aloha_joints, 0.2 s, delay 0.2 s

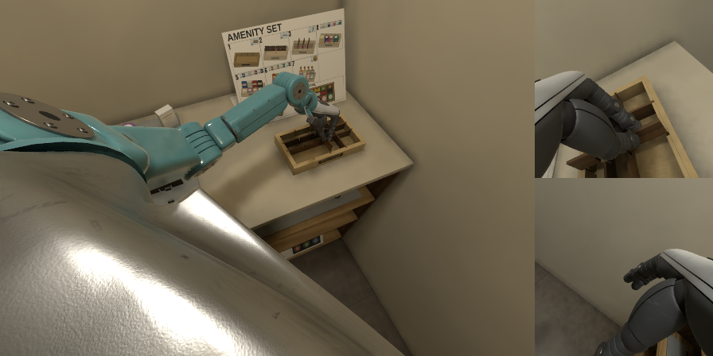R joints -44 -10 17 104 -5 -21 16, 138 -320 732, 0 0 -100, 88 -48 0, 96, tips 15 -12 123, 21 106 124, 4 106 125. L joints 35 22 -20 71 47 -59 -7, 577 221 928, -3 -24 -97, -95 30 -4, 0, tips 15 -39 124, 25 -51 126, 6 -54 125. Torso joints 428. Base. Head 40 58. Camera 86 44 1470, 40 34 -85, 65 -76 0
[0.608, 0.391, -0.346, 1.240, 0.827, -1.030, -0.126, 0.00, 0.015, -0.039, 0.124, 0.025, -0.051, 0.126, 0.006, -0.054, 0.125, -0.764, -0.167, 0.289, 1.813, -0.090, -0.361, 0.285, 1.00, 0.015, -0.012, 0.123, 0.021, 0.106, 0.124, 0.004, 0.106, 0.125, 0.428, 0.000, 0.000, 0.000, 0.702, 1.016]

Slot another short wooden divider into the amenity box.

[0.608, 0.386, -0.343, 1.222, 0.840, -1.018, -0.140, 0.00, 0.017, -0.056, 0.117, 0.024, -0.048, 0.124, 0.005, -0.047, 0.122, -0.764, -0.167, 0.289, 1.813, -0.090, -0.361, 0.285, 1.00, 0.015, -0.012, 0.123, 0.021, 0.106, 0.124, 0.004, 0.106, 0.125, 0.428, 0.000, 0.000, 0.000, 0.699, 1.015]
